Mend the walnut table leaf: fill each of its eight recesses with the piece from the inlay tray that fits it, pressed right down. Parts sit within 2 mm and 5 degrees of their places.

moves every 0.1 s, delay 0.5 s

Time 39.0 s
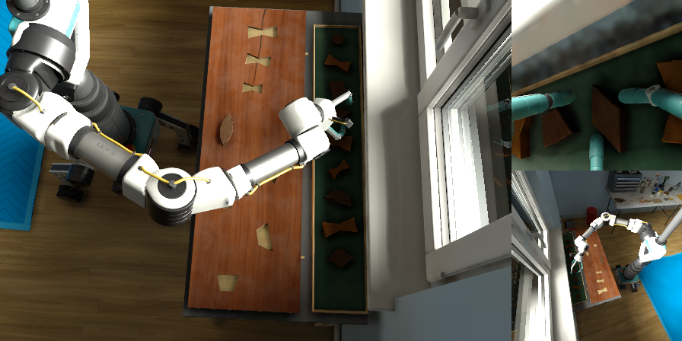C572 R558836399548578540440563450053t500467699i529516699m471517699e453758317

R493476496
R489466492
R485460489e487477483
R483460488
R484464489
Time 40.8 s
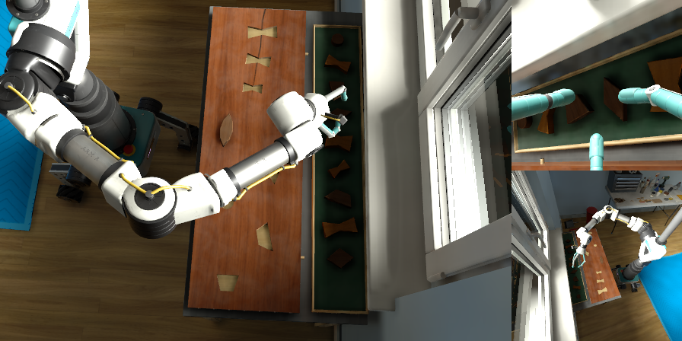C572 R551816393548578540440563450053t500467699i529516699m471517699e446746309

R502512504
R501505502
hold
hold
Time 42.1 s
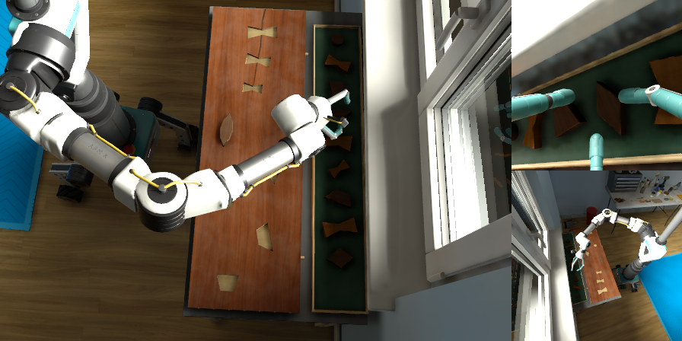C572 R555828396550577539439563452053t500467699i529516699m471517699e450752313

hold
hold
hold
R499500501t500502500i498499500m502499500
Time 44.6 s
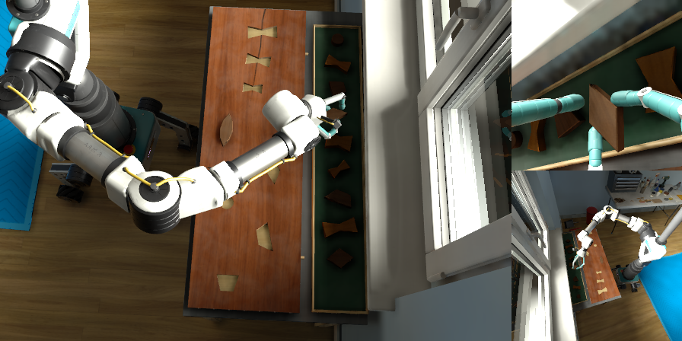C572 R551823392554578533433563461034t500478699i522511699m478511699e448745311

R480498483499537500500e511484525
R481498483499537500500
R481498483499537500500
R481499483499537500500
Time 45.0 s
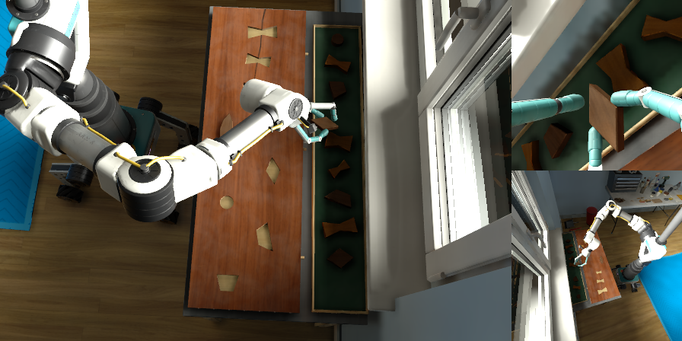C572 R545823384562578511423563487034t500478699i522511699m478511699e447731314

R481499482499537500500
R482500483500537501500e514503525
R483502483500536501500
R484504484500535500500
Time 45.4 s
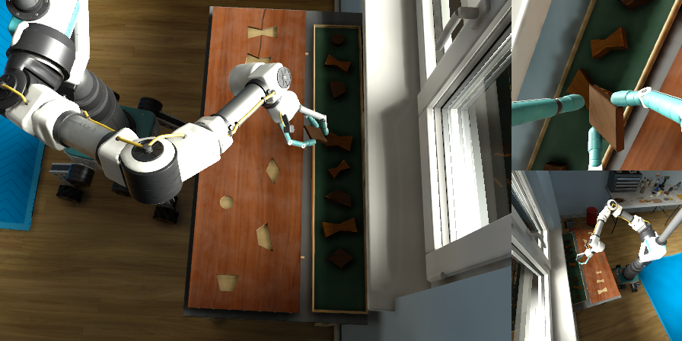C572 R539823377562578488424563516034t500478699i522511699m478511699e450725321

R487506486499530500500
R490506489499524500500
R494504494499515500500
R496503497500508500500
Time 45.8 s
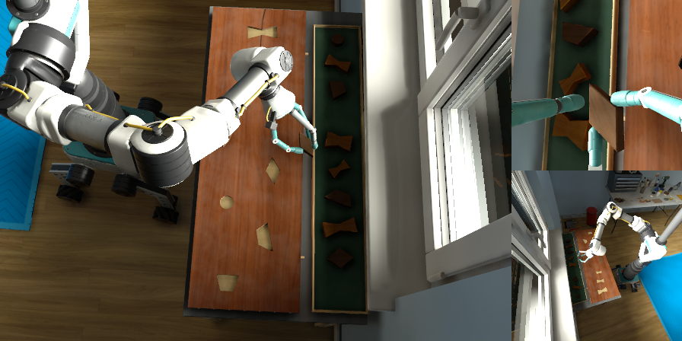C572 R533823370551578464437563545034t500478699i522511699m478511699e454724329

hold
R499500500500501500500
hold
hold
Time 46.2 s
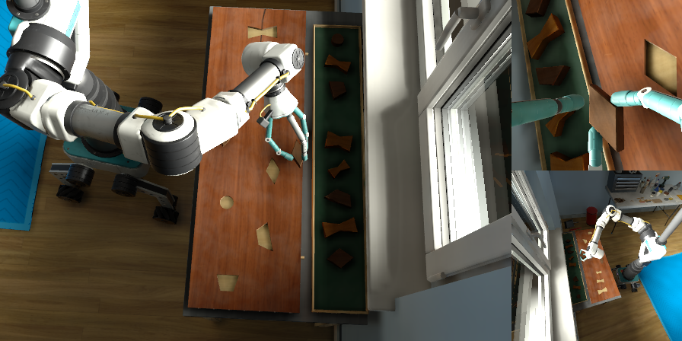C572 R527825363535578448457563565034t500478699i522511699m478511699e458727335

hold
R495499500
R490500497
R481501492500499500500
R473502488
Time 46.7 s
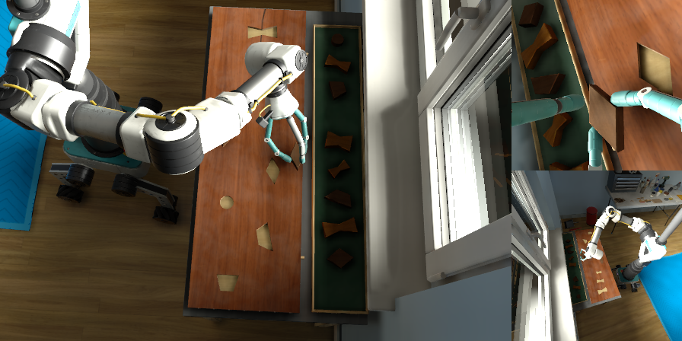C572 R526826362531578446462563568034t500478699i522511699m478511699e459728336

R467504485500498500500
R465505485
R471506488
R479507492499499501500
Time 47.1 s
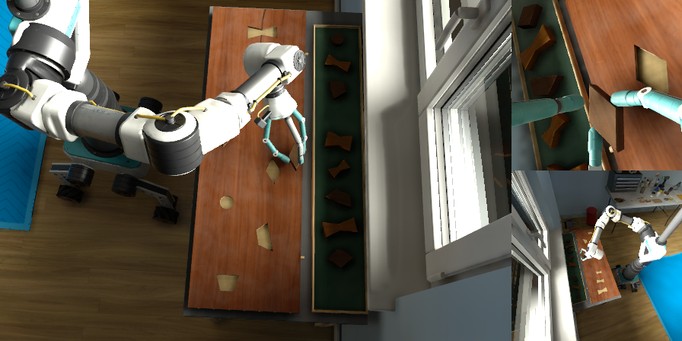C572 R524826361531578446461563568034t500478699i522511699m478511699e458728335

R489507496e498501495
R495507499e501501501
R498506501500500500500e501502500
R499505501
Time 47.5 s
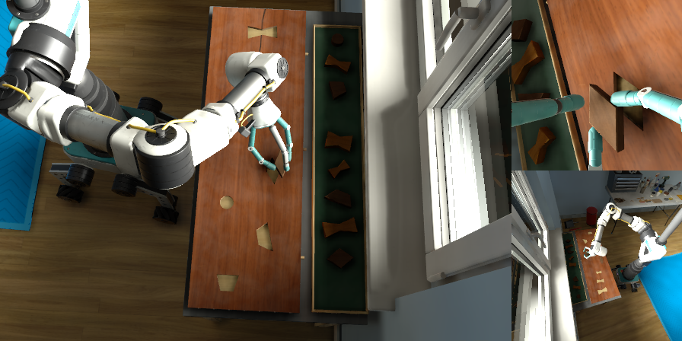C572 R516828357533578446460563567034t500478699i522511699m478511699e454727328

R499504501t500498500i498501499m502501499
Rt500494501i502503500m498503500
R499501501t500491501i504504501m495504501
Ri505504501m496504501
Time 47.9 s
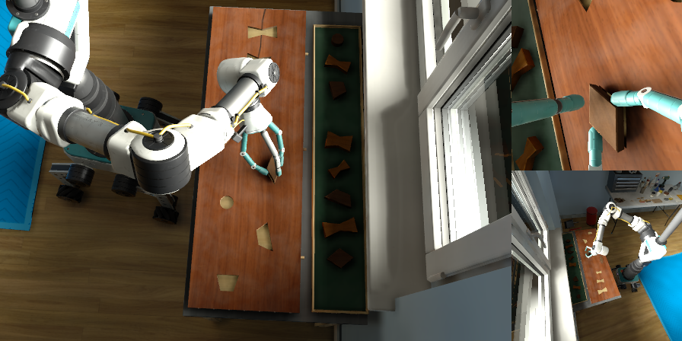C572 R510831355533578446459563566034t500478699i522511699m478511699e453727326

Rm497503500
Rm497503500
Rm497503501
Ri503503501m497503501
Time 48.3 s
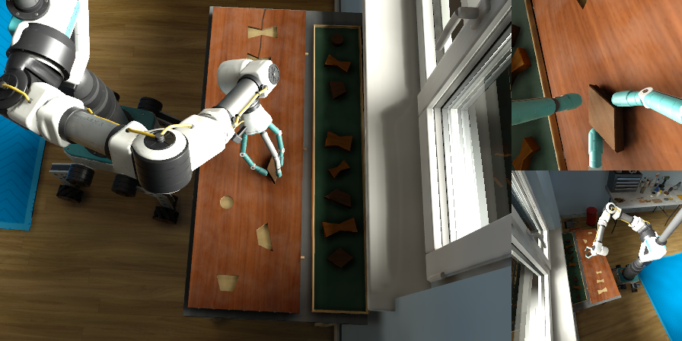C572 R510832355533578446459563566037t500476699i523512699m477512699e454727326

R499496501t500498500i506504501m495505501
R499489501i506505501m494505501
R500483501i506505501m494505501
R502481502i501501500m498501500
R507484504i498499500m502498500
R513490507i497498499
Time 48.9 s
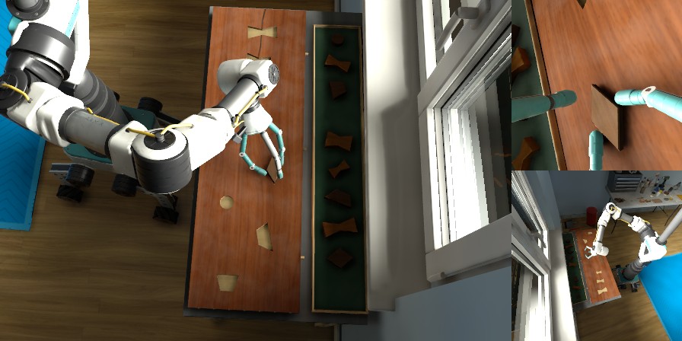C572 R510832355533578446459563566046t500469700i525514699m474514699e454727326

R517496508
R516503508
R511509506
R506514503
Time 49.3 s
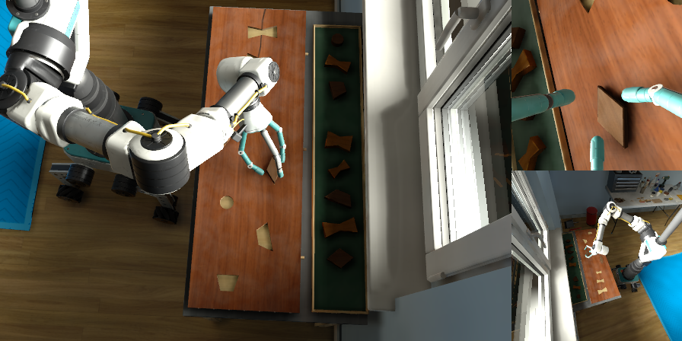C572 R511828355533578446459563566058t500467700i531519700m468519700e452725325

R502513502
hold
hold
Ri501505502
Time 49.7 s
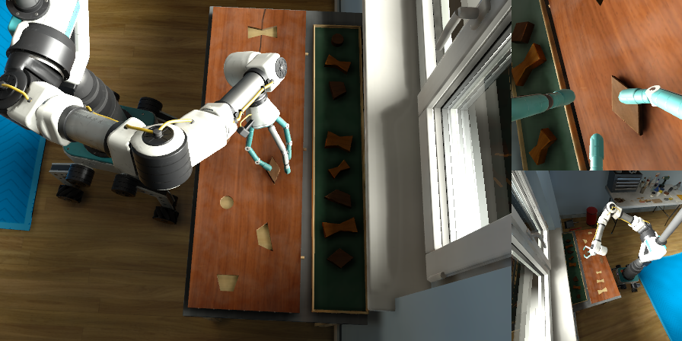C572 R515826357532578446459563566053t500467700i529517699m471517700e454726328

Ri501506502
Ri501507503
Rt500501500i499505502m502499499
R500497499i500506502m501499500
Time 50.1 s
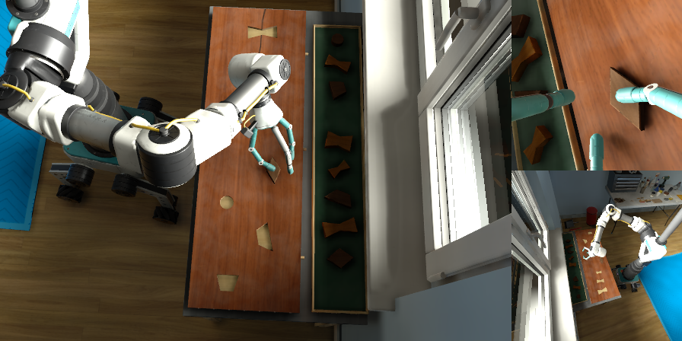C572 R517830358532578446459563566052t500467700i528513698m471517700e456728329

R501492499500499499500i500507502
R506486496500496499500i500508502
R512482492499491499500i500507501
R527483483498481498500i500501500e484488478
R542488474497471497500i500497499e479493468
R556496465497464497500i500496499e475501459
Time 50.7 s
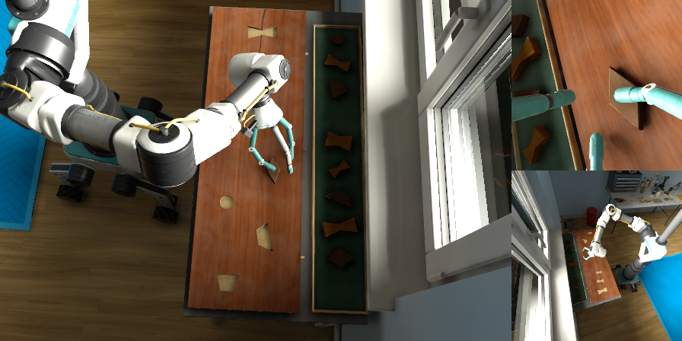C572 R517830358532578446459563566050t500468700i528512699m472516699e456728330

R563502461498462496500e475511457
R560505463498469496500e482515467
R549505470499477497500
R532504482499487498500
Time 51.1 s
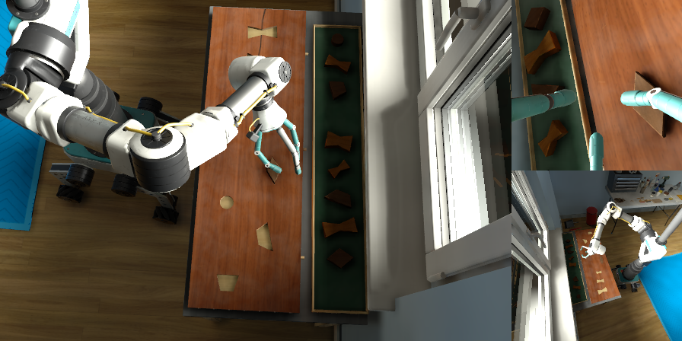C572 R521826355538577449454564562053t500468700i528520701m472516700e453725326

R517502491
R507501498
hold
hold
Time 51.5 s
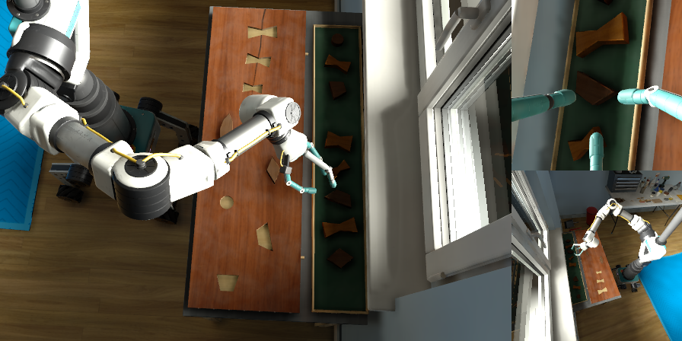C572 R544826343558574467435567536051t500468700i527516700m472516700e445727314

hold
R501501500
R503504499
R508510496
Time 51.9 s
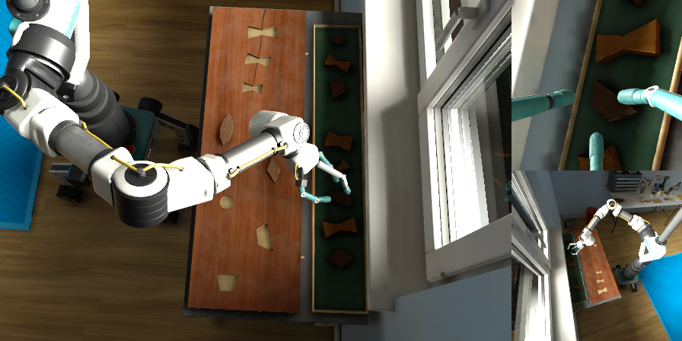C572 R551827339562574472433568530051t500468700i527516700m472516700e444730311

R511516495
R512519494
R510518496
R507513498
R503507499
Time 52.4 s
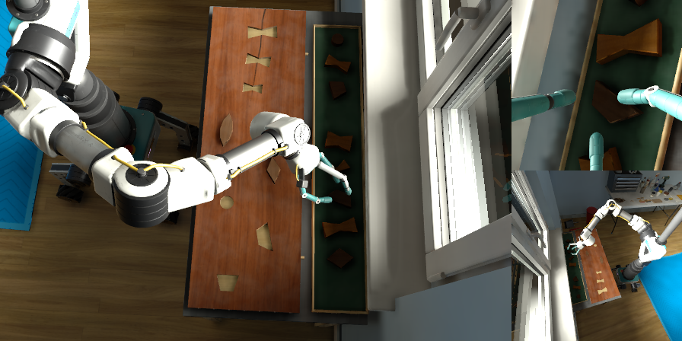C572 R552828339562573472433568530051t500468700i527516700m472516700e445730311

R501503500
hold
hold
hold
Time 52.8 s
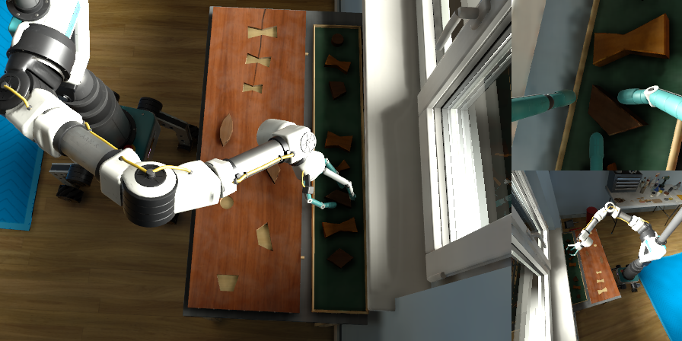C572 R556834337562574472433568530051t500468700i527516700m472516700e447735313

R499499501t500503500i498498500m503498500
Rt500508500i493496500m508496500
R499500501t500502499i497498499m504498499
Rt500505499i494496498m506497498
R499499501t500504500i497498500m504498500
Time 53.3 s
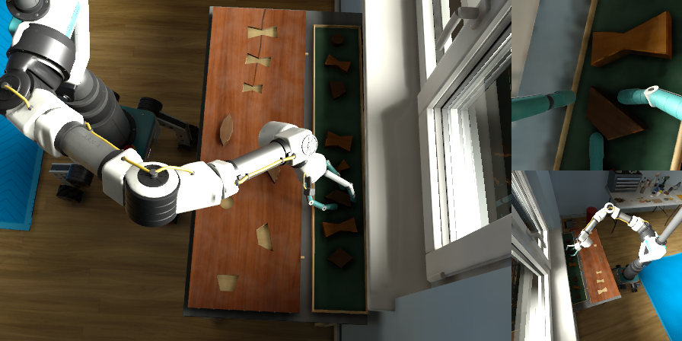C572 R556836337562573472433568530051t500468700i527516700m472516700e448737313

Rt500503501
Rt500499500i500501500m500501500
R499497501t500502499i495498498m504498498
R499496501
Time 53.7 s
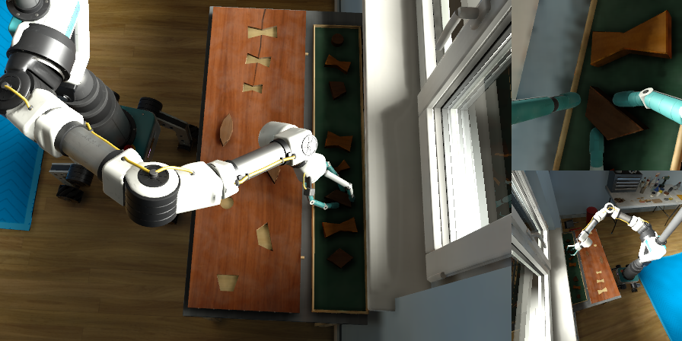C572 R556836337562573472433568530040t500473699i523513699m478513699e448737313

R497492502t500503500i495498499m505497499
R492484505m505498499e496491498
R486475507e492483496
R482468507500499500500
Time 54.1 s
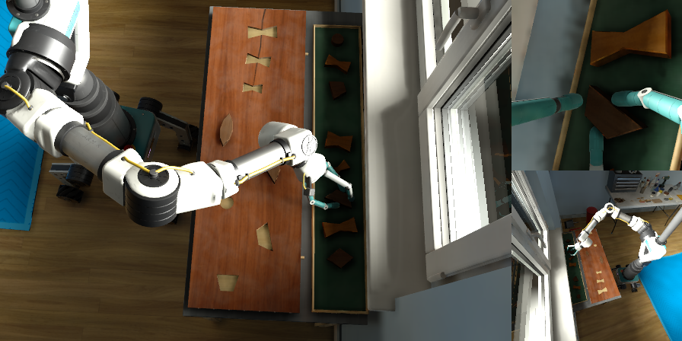C572 R556836337562573472433568530036t500476699i522512699m479512700e448737313

R481467505500497500500
R481474500500492500500
R481483496500486500500e470499468
R480490492500479500500e463510460
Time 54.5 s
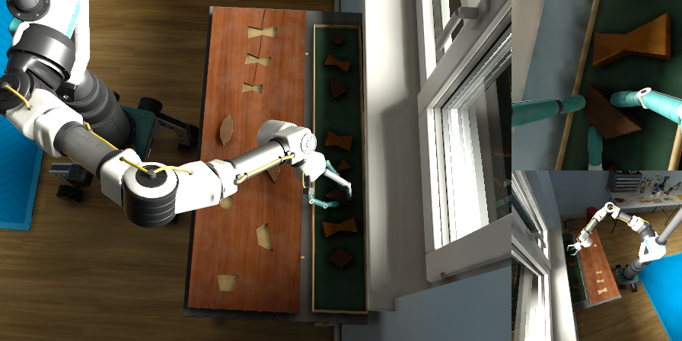C572 R555833337562573472433568530032t500479699i521511699m479510699e447735313

R479495490500474500500e457515456
R479498489500471500500
R479499490500470500500e455522461
R479499490500469500500e454528463
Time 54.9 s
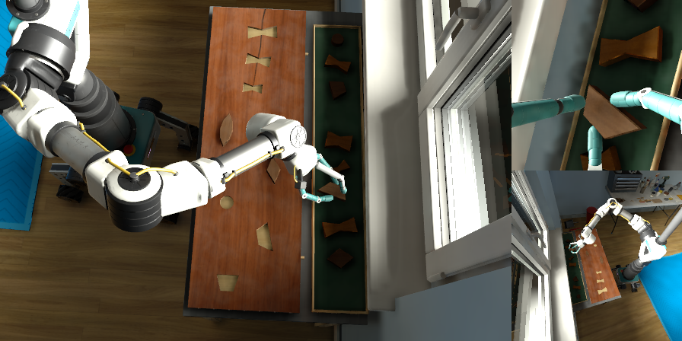C572 R550825339563573474432568528032t500480699i521511699m479510699e442729309

R479498489501469500500
R480498488501469499500
R481498488501469499500
R482498488500469499500
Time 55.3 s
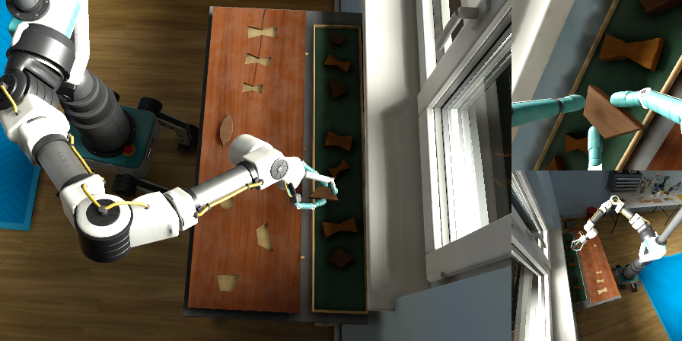C572 R544823336567573491427568509032t500480699i521511699m479510699e429731296

R481498489500469499500
R481497490500468499500
R481498490501468498500
R482498491501468499500
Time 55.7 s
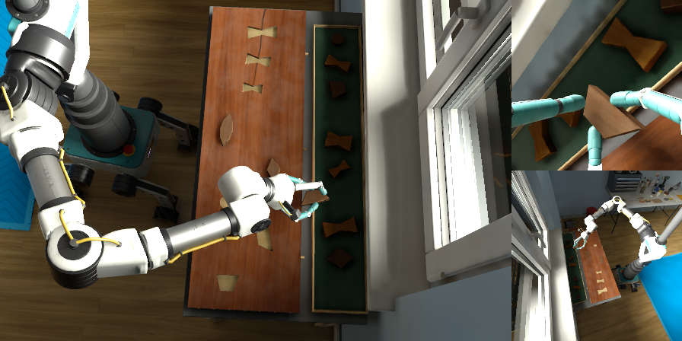C572 R536823334565574518428567481032t500480699i521511699m479510699e414740285

R482498491501468499500
R483497492501469499500
R483497492500469499500
R482498492500469499500
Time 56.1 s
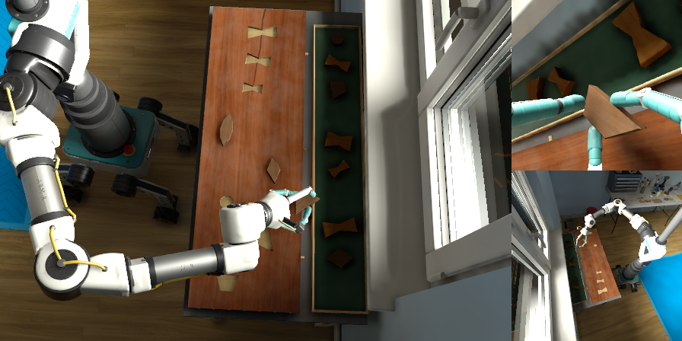C572 R529823331555574539439567458032t500480699i521511699m479510699e405751280

R483498492500469499500e527504511
R483499493500469500500
R484499493500469500500
R484501494500470500500
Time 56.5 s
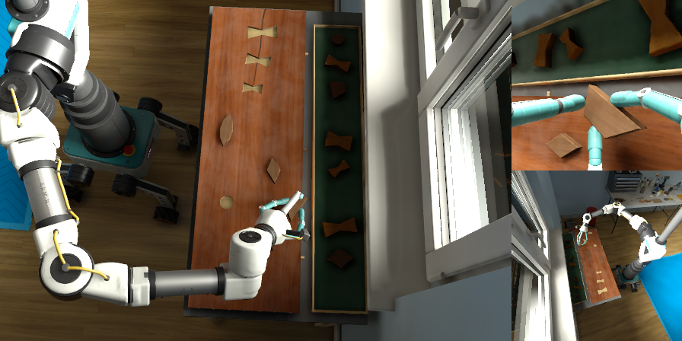C572 R523823329538573556458568440032t500480699i521511699m479510699e405758279

R484504494500471500500
R487506495500475500500
R490505497499480500500
R493504499499487500500
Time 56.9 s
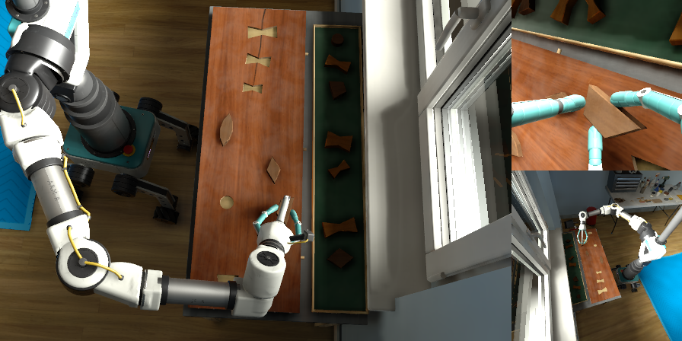C572 R516823327520573565479568430032t500480699i521511699m479510699e412760282

R495502500499493500500
hold
hold
hold
